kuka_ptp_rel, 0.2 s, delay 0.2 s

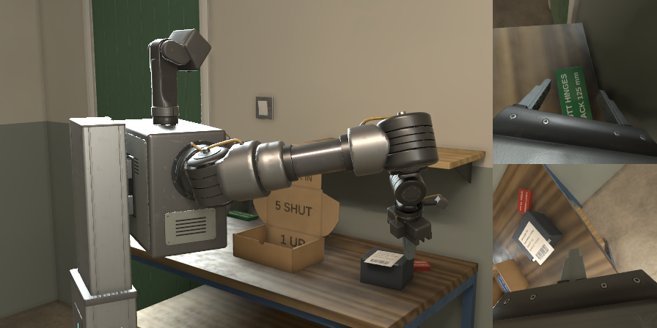R joints 108 42 -116 104 -51 1 -25, 595 -248 139, 31 26 -91, 0 -96 -28, 0. L joints 85 44 -122 29 -61 -3 -6, 577 748 33, 5 53 -85, 100 -1 5, 87. Torso joints 695. Base. Camera -358 -1319 598, 42 89 -17, 90 -43 -1

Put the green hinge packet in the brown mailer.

R: PTP_REL {A1 -0.12, A2 0.00, A3 -0.04, A4 -0.30, A5 0.10, A6 0.15, A7 -0.23}
L: PTP_REL {A1 -0.77, A2 -0.80, A3 -0.16, A4 -1.54, A5 0.33, A6 0.74, A7 -0.23}
